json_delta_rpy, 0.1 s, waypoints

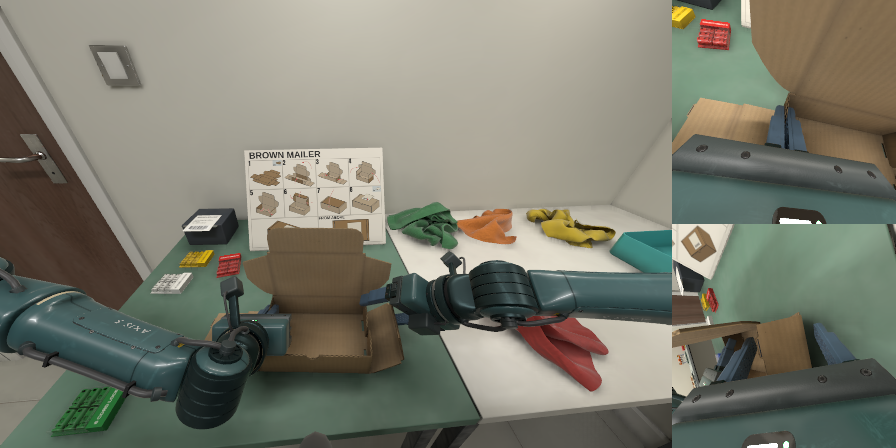R 394 -120 57, 46 52 -72, -8 -78 -62, 80. L 420 101 41, 84 -7 -54, -8 -100 0, 2. Base. Camera 118 -7 428, 85 -6 -52, -8 -100 0

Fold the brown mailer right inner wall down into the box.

{"right": {"position": {"x": 5.9, "y": 13.5, "z": 12.9}, "rotation": {"roll": 5.7, "pitch": -4.2, "yaw": -3.4}}, "left": {"position": {"x": 1.7, "y": 1.6, "z": -8.6}, "rotation": {"roll": 0.5, "pitch": 1.5, "yaw": 0.1}, "grip": 0.00}, "base": {"forward": 0.3, "left": 0.0, "turn_left": 0.0}}
